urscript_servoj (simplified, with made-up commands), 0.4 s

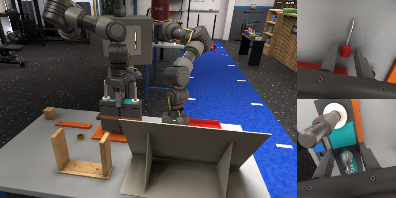R joints 113 5 -113 93 -68 21 109, 524 -51 179, 0 0 -100, 93 -36 0, 50. L joints 95 13 -126 74 -53 10 -47, 631 164 19, 11 -4 -99, -37 -93 0, 34. Torso joints 771. Base. Camera 1349 -108 591, -88 19 -44, 21 98 1
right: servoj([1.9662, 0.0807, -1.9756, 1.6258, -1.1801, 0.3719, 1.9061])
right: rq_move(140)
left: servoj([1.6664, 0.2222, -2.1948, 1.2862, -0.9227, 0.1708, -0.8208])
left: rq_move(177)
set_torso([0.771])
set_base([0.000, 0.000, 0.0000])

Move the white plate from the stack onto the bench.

right: servoj([2.0053, 0.0815, -1.9730, 1.6319, -1.1813, 0.4062, 1.9115])
right: rq_move(163)
left: servoj([1.7992, 0.2698, -2.0848, 1.4040, -1.0862, 0.2184, -0.5585])
left: rq_move(94)
set_torso([0.775])
